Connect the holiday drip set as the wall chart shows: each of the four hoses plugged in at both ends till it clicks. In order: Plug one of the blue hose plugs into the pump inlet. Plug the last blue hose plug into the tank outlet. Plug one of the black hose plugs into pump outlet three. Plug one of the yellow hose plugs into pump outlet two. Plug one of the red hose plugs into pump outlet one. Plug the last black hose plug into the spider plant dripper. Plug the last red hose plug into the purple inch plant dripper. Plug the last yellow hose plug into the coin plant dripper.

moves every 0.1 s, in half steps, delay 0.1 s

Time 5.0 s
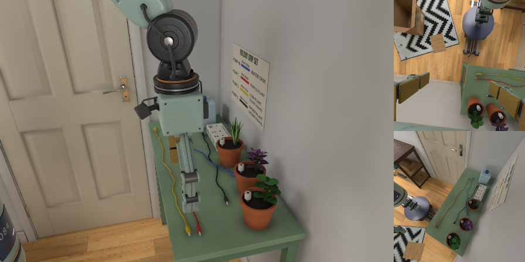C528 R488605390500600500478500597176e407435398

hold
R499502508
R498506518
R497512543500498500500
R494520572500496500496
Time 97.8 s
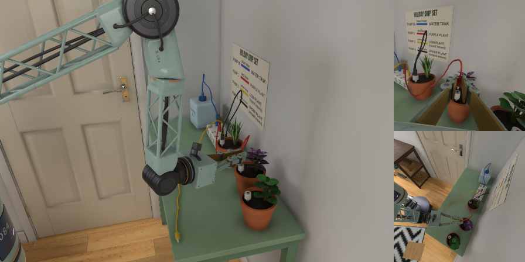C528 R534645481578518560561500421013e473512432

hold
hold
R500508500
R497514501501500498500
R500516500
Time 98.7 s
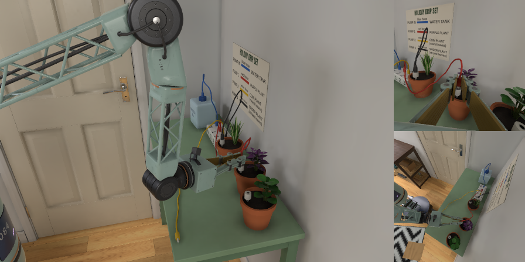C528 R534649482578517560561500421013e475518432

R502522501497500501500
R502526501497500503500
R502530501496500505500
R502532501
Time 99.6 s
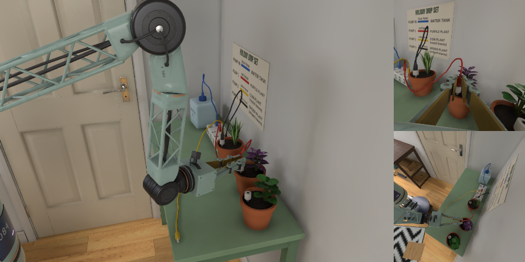C528 R534652482578515561561500421013e476521432

R500500500
R500498500
R500496500
R500496500500500500500
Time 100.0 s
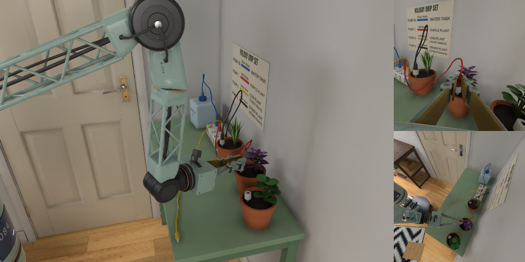C528 R534652482578518560561500421013e475519432

hold
hold
R500498500501500498517
hold
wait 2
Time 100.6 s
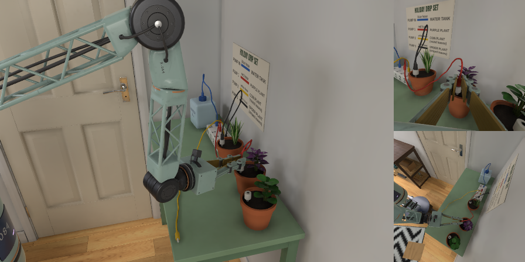C528 R534651482578518560561500421017e475519432

hold
hold
hold
hold
R492498493
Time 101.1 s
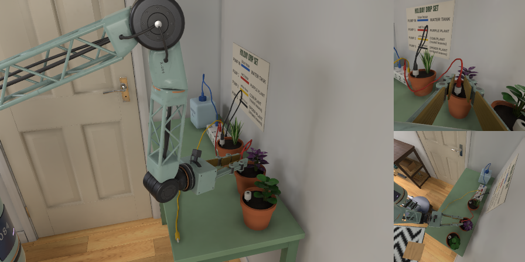C528 R534651482578517560561500421031e475519432

R480496483
R460494466501498503500
R443494455503494505500
R436492450507484511500
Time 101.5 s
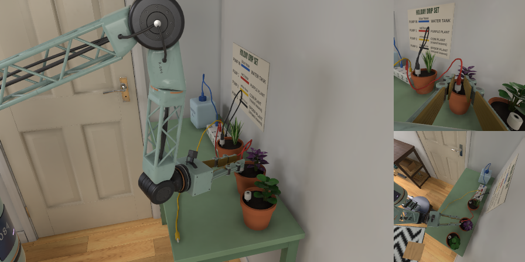C528 R527650476577518561562501421031e476517425

R441494456513474519500
R453496464515464526500
R464498474513456531500
R471498478510452535500
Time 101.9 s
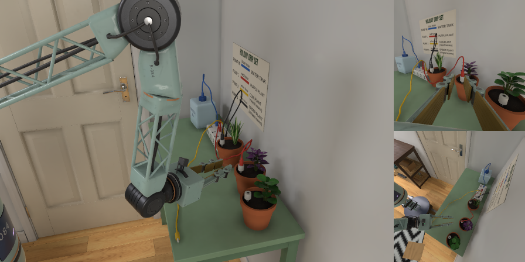C528 R515649468562523575573518434030e475512402

R475500479507452536500
R477500480501454536500
R478502478497454537500
R477502480490454537500
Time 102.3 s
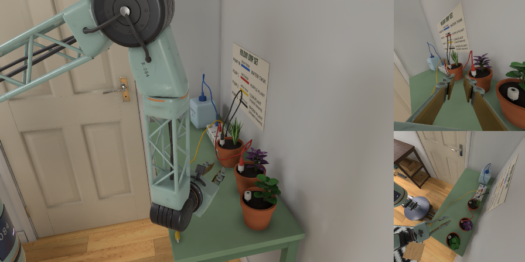C528 R510649465532529590582538458031e472507390

R479504479487456536500
R477504480481456532500
R477506480478456531500
R475506479473456527500
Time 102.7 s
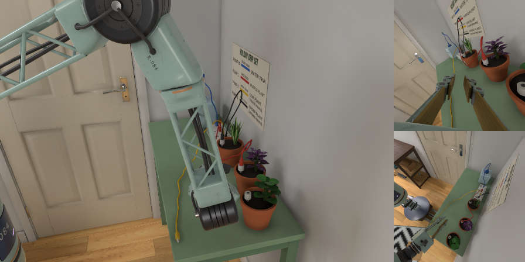C528 R505650460493539592580558482030e471506387

R475508479467456523500
R476508478462458519500
R476508478460458514500
R474510475458460508500
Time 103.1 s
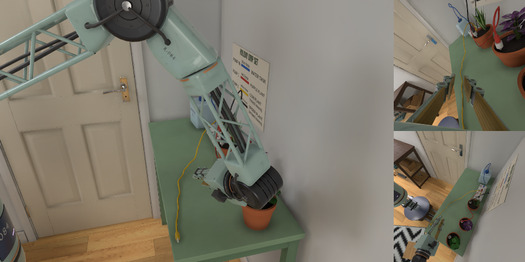C528 R500651455458553573572569491030e472506397

R474512475453460502500
R475512473452460493500
R477514472452462487500
R478514470454464479500
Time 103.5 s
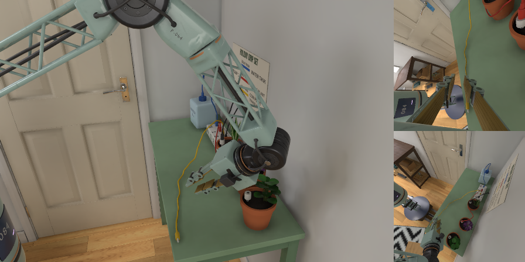C528 R493654448440573534574566489031e469500417

R480516471457464471500
R479516468459466464500
R481516467465468457500
R483516467475468454500
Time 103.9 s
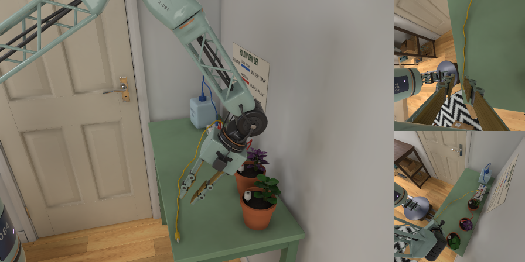C528 R488658441454589498588546491030e458485432

R481516467482470452500
R479516468489474457500
R479514468496476461500
R476516469500480468500
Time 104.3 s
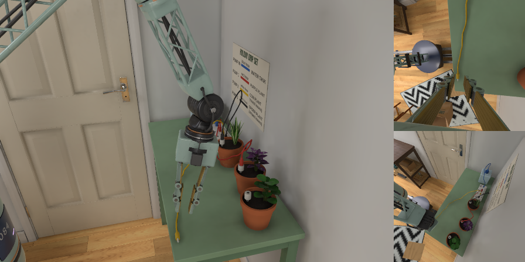C528 R484662434483597482598518504030e449474436

R473516473503486478500
R476518478502492488500
R484516484499496496500
R492510491
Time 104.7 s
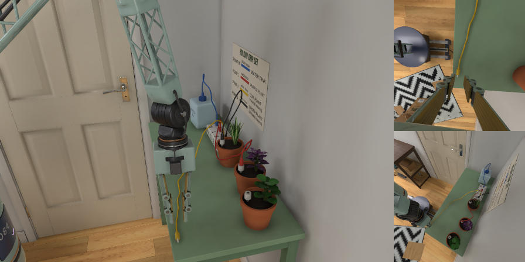C528 R479666428502599483599500515030e445469434

hold
R499500497
R498500499500500500500
hold
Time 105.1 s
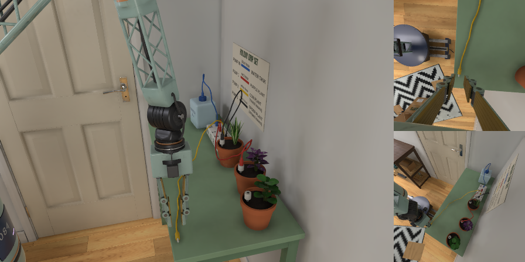C528 R478667427503598483599500516031e445470434

R500500500
R500500500500500500496
R501510503
R499526508
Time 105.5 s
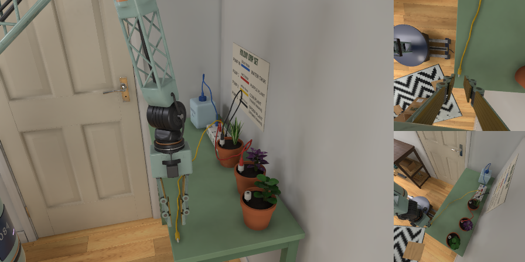C528 R478667427503598483599500516030e445470434

R500546513499502502500
R500560513
R501558511500502500500
R502544507
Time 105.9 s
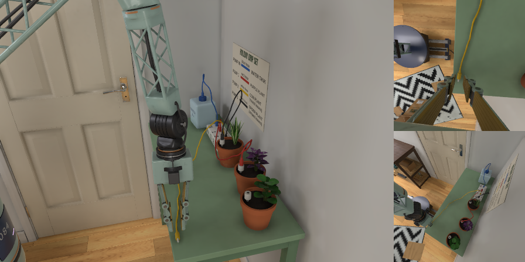C528 R478676429502598482599501515026e451478437

R501526503
R500516500
R500508500
R500504500501500498474
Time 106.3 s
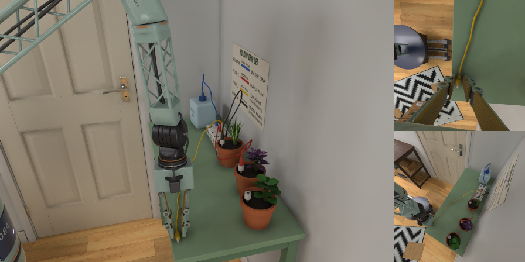C528 R478684430502598483599501515026e456484439

R500504500
R498504499
R498504499
hold
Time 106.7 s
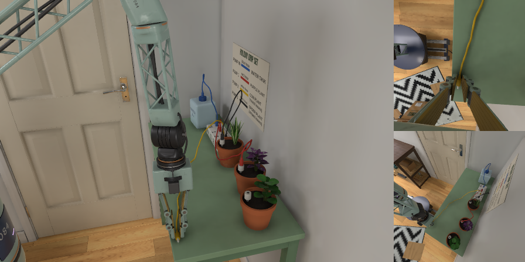C528 R478684430503598483599500515014e456484439

hold
R500494500
R500484500
R504466499499502504500
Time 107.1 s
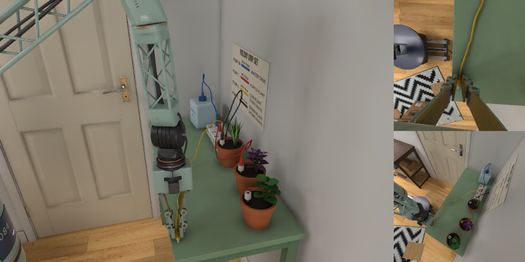C528 R478683430503598483599500515013e455483439

R508456501496506505500
R508454501493508510500
R510458501489512515500
R512458502489516522500
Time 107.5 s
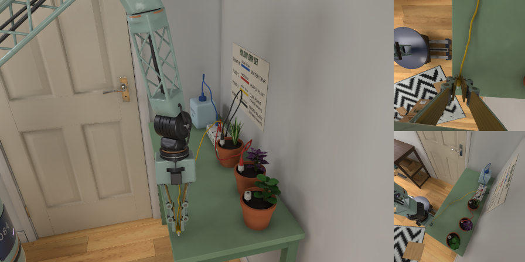C528 R479675430499598480599504511013e451478438

R515458505488520530500
R515458505492524537500
R519464506497526541500
R520468504505528544500
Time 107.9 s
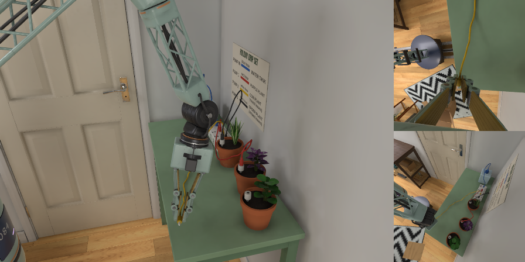C528 R482665431475594475597524496013e453480438

R520468504511530543500
R522470503521530540500
R522472503526532538500
R524474503531534533500
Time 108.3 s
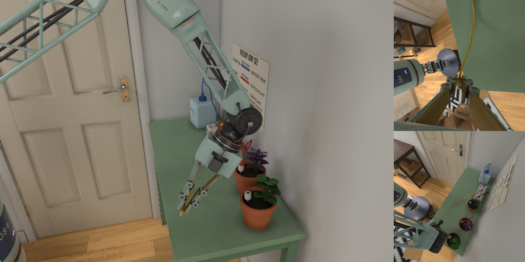C528 R487657432444583490582553480013e464493428

R526476504535536528500
R526478504540536521500
R526480504541538515500
R526482504543540510500
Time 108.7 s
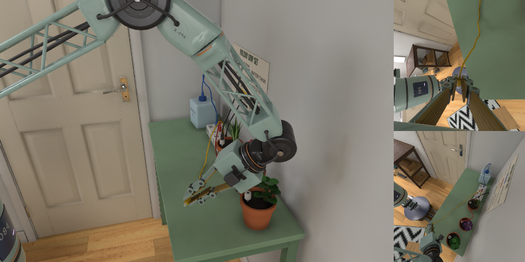C528 R492652434431568524565573478013e472506411

R529484503543542503500
R529484503540542498500
R529486503538542491500
R529488503534544486500
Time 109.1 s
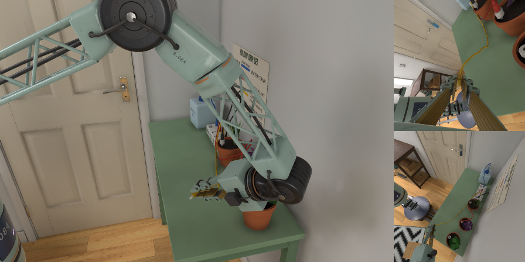C528 R499647436444552565558580485013e473511387

R529488503531546481500
R527488502528544477500
R527490502523544474500
R527492502519544473500
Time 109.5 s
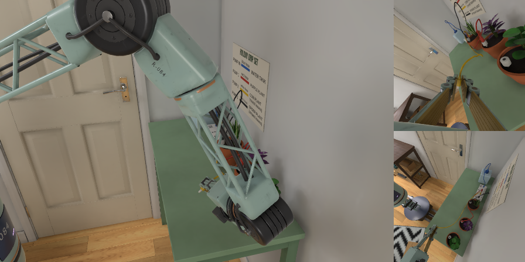C528 R505645437472542586564575485013e470508376

R527492502514542469500
R527494502510542468500
R524494503506542468500
R524494503502542467500
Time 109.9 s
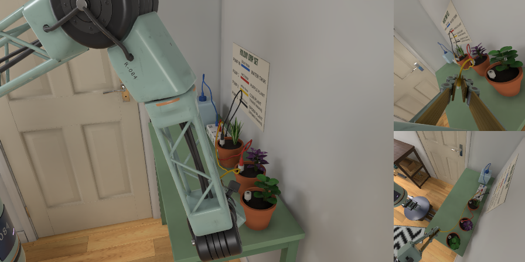C528 R512642438515532594574559468013e466502368

R524494503498540468500
R524496503493540468500
R524498503491540468500
R526498504488540467500
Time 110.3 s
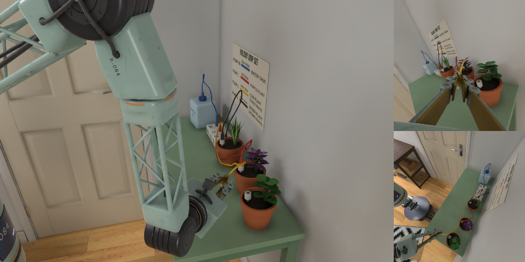C528 R518641439549527583573539444013e466501373

R530498505485540468500
R534498506483540469500
R542502507480540471500
R544510508483534476500
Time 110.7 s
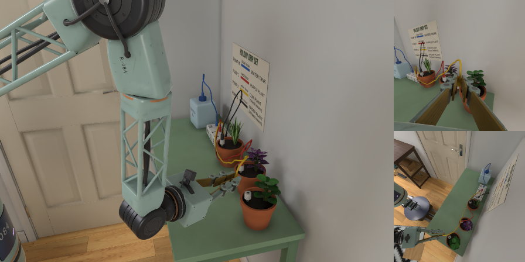C528 R525640439576522562560514421013e471505389

R541522511487526481500
R533522508492518487500
R520518509
R509510505
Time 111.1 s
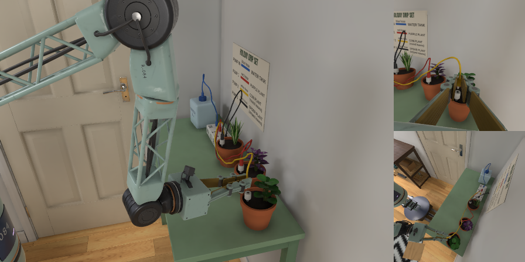C528 R533644441586518548548500413013e475512400

hold
R501502503
hold
hold
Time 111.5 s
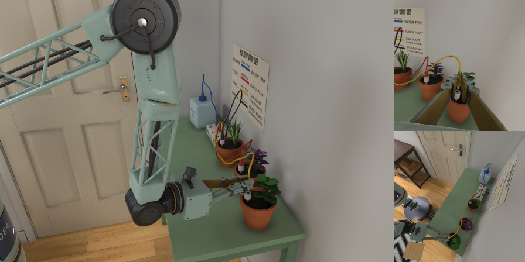C528 R534646441587517546547500412013e476514402

R500508500
R499514502499502502500
R499516502
R497514501
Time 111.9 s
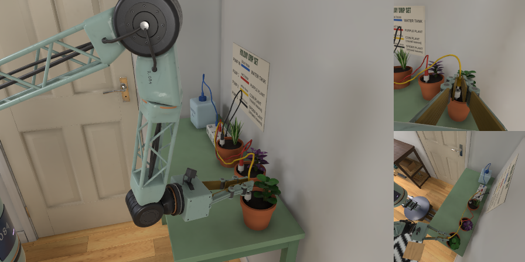C528 R534648442587518546547500412013e476515402

R500514500
R500514500
R500518500
R500524500
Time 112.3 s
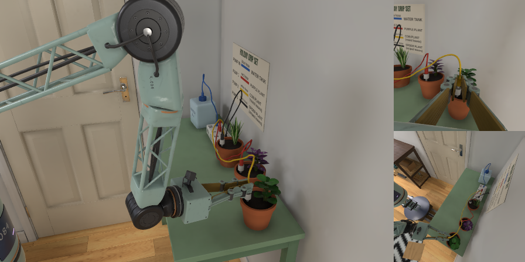C528 R533650442587517546546500411013e477518403

R502528501499500504500
R502532501
R502534501496500507500
R502536501
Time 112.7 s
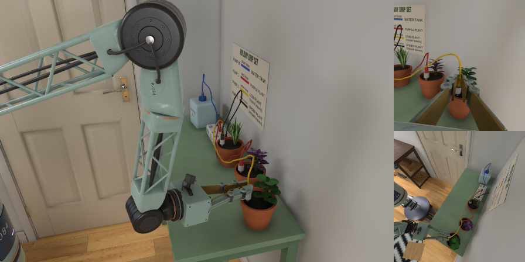C528 R533652442587515546547500412013e479523402

hold
hold
R502516501
R502508501498500506500
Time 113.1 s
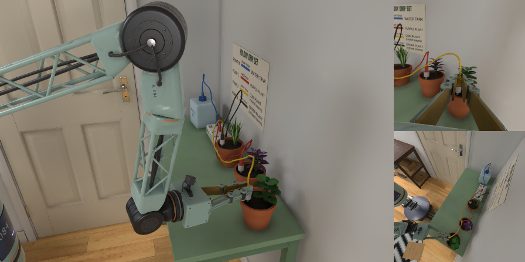C528 R533652442587515546547500412013e479523402

R502502501
R500498500
hold
R500498500
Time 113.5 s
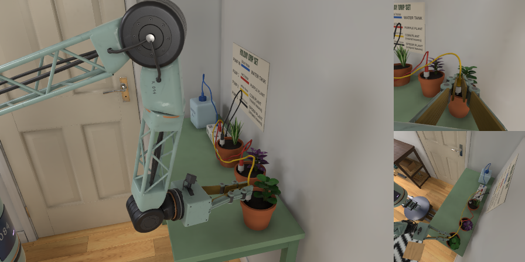C528 R534652442587518546547500412013e478521402

hold
hold
R500498500500500500517
hold
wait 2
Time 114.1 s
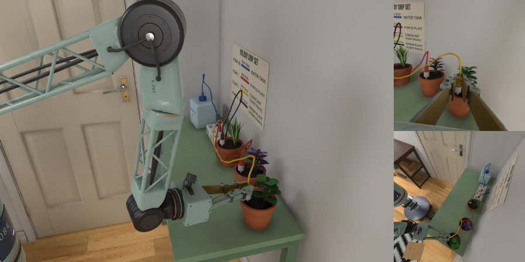C528 R534651442587518546547500412021e478520403

hold
hold
R495500496
R484498491
R464490480
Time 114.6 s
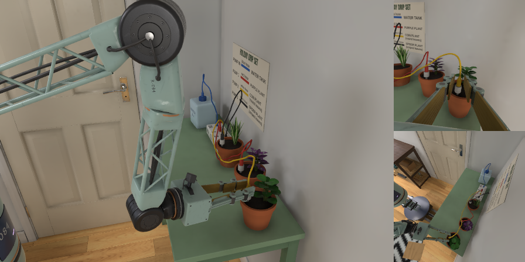C528 R533651441587518546547500412030e478520402

R443480469
R427466460
R419452457
R421438458
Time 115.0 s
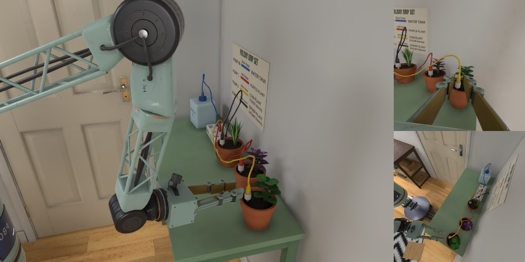C528 R519646434587519545546500411030e476515392

R431428461
R446434470
R466450483
R484470491
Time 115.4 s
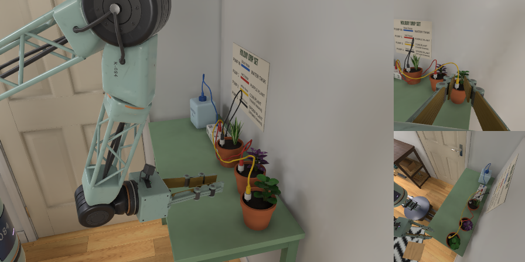C528 R505632426587519545546500411030e469503382

hold
hold
hold
R500498500
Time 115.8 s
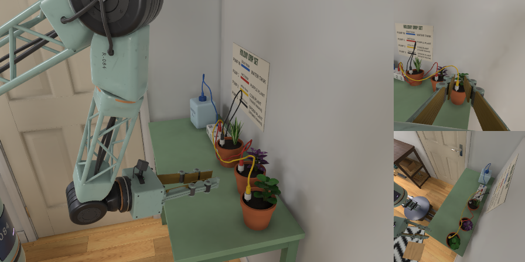C528 R504629426587518546546500411030e468502381

hold
hold
hold
hold
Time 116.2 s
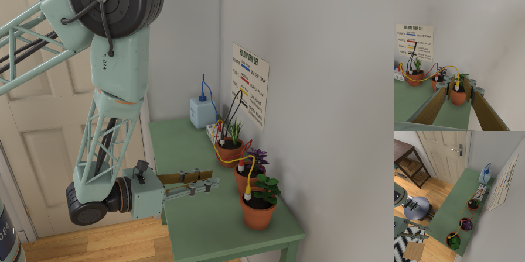C528 R504629426587518546547500412031e468502380

hold
hold
hold
hold
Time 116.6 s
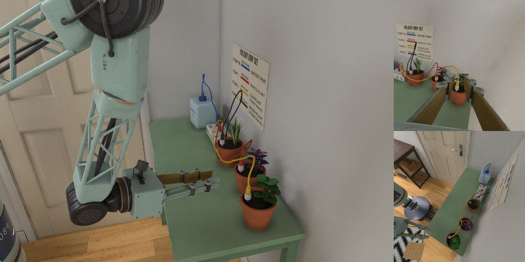C528 R504629426587518546547500412030e468502380

hold
hold
hold
hold
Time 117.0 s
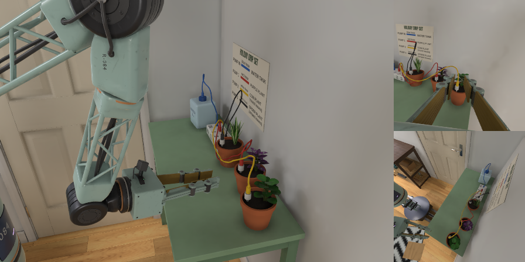C528 R504629426587518546547500412030e468502380

done
